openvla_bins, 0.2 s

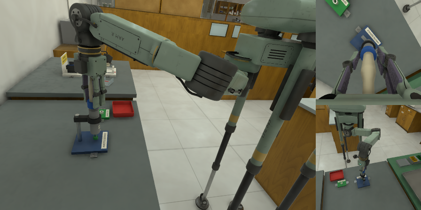R -217 -20 601, -11 88 46, 86 31 -41, 44. Base. Camera 467, 11 -88 -46

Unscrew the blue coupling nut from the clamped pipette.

128 128 128 119 204 168 93 128 128 128
